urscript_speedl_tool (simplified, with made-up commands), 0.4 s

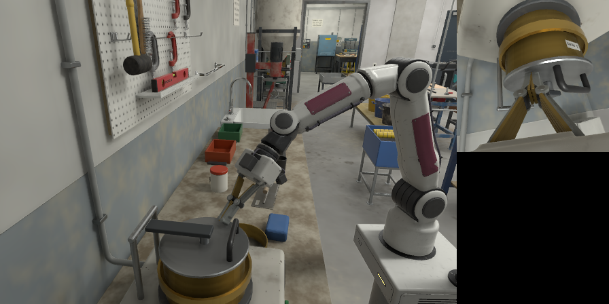R -8 427 635, -55 71 -44, 62 0 -78, 0. Camera 1540, 0 37 93, 100 0 0

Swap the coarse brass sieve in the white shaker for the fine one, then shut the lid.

speedl(in_tool([-0.015, -0.003, -0.037, 0.00, 0.00, 0.00]), a=5)
rq_move(255)
